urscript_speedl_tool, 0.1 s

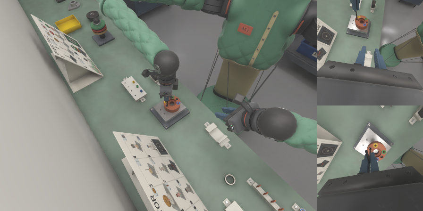R -13 665 448, -3 100 0, 7 0 100, 4. L 190 601 327, -41 71 57, 81 0 58, 25. Base. Camera 809, -6 85 52, 100 7 0

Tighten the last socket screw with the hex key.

speedl(in_tool([0.002, 0.002, 0.005, 0.07, 0.00, -2.05]), a=5) # right
rq_move(255) # right
speedl(in_tool([0.000, 0.000, 0.000, 0.00, 0.00, 0.00]), a=5) # left
rq_move(198) # left
set_base([0.000, 0.000, 0.00])
